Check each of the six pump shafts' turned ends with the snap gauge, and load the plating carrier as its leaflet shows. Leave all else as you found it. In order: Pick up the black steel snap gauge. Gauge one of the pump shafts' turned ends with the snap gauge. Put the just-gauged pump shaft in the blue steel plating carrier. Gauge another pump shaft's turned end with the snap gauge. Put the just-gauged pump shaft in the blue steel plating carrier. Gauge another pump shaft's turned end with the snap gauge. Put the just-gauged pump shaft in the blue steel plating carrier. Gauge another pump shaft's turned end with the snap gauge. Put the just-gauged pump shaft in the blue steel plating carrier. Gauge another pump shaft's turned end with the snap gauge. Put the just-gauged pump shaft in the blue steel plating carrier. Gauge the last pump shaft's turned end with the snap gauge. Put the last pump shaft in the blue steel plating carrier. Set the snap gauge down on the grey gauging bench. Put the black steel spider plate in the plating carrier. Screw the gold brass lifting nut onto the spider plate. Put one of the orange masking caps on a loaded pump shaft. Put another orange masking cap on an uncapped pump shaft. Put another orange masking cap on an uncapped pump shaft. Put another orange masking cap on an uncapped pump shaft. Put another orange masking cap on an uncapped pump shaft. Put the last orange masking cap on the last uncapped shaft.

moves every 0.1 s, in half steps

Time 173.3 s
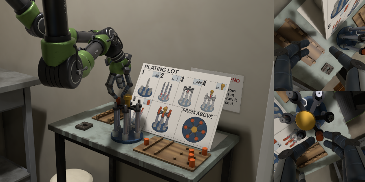C517 R484596556495600495411494455018t500482645i512517646m488516646e446553469 L484598599529594482504480402044t500531645i512470647m488470647e404530570

R535426471502498498500t500498500
R558436450502498496500m500502500
R585464423504496494500
R600494402504496494500
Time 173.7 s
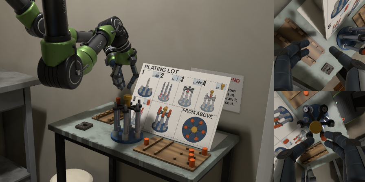C517 R492586550497600497411495454021t500480645i512518646m488518646e446554467 L484598599529594482504480402044t500531645i512470647m488470647e404530570

R604538392506496494500
R596576392
R580614405504498496500
R561638424
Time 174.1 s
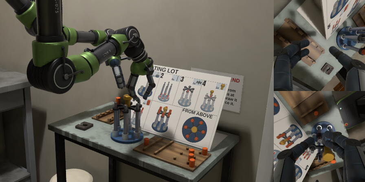C517 R508595534498600499412498452021t500480645i512519646m488519646e441554458 L484598598529594482504480402044t500531645i512470647m488470647e404530570

R540648448
R523642465
R511618480
R502590488
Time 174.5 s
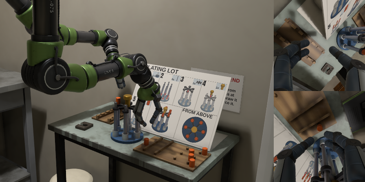C517 R513616528499600500412499452021t500480645i512519646m488519646e439553457 L485598599529594482504480402044t500531645i512470647m488470647e404530570

R498554494 L498498498
hold
hold
R498502500500500498500
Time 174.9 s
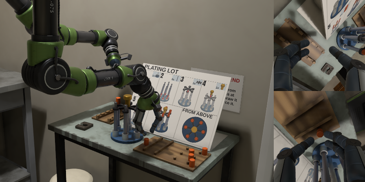C517 R513623527499600500412499452021t500480645i512519646m488519646e439553457 L485598598529594482504480402044t500531645i512470647m488470647e404530570

R498500500
hold
hold
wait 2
R498516500
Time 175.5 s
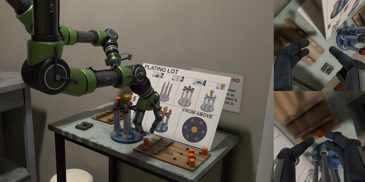C517 R513623527500600500412500452021t500480645i512519646m488519646e439553457 L485598598529594482504480402044t500531645i512470647m488470647e404530570

R498532500
R498544500
R498546500t500503500i500496500m500497500
R498534500i500495500
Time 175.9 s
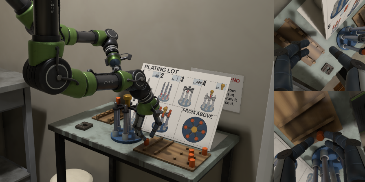C517 R513629527500600500412500452020t500480645i512518646m488518646e440553457 L485598598529594482504480402044t500531645i512470647m488470647e404530570

R498522500t500504500m500496500
Rt500503501m500496501
Rt500506498i500495498m500496499
R498500498t500502500i500499500m500498500
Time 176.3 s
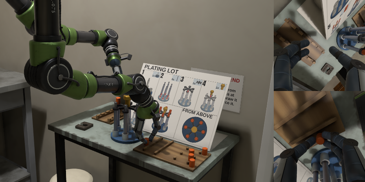C517 R513632527500600500412500452012t500485645i512513646m488514647e440553458 L485598598529594482504480402044t500531645i512470647m488470647e404530570

Rt500505498i500496499m500496499
Rt500511496i500491497m500491497
Rt500514494i500489496m500489496
R498496498t500510496i500492497m500491497
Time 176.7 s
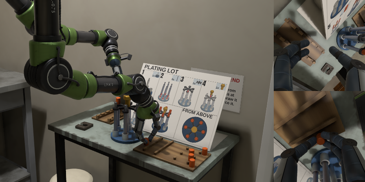C517 R513632527500600500412500452008t500487644i512511646m488513646e440553458 L485598598529594482504480402044t500531645i512470647m488470647e404530570

R498480498t500508497i500493498m500493497
R498460500t500503499i500497499m500496498
R496426500t500502500m500496499
R492394502t500502500i500497499
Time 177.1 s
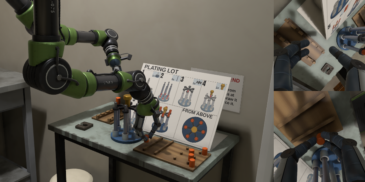C517 R513627527500600500412500452009t500486645i512512646m488514646e439553457 L485598598529594482504480402044t500531645i512470647m488470647e404530570

R484366503i500498499m500496499
R472350507500498500500m500497499
R451354512t500503499i500499500m500498499
R433370519500496500500t500502499
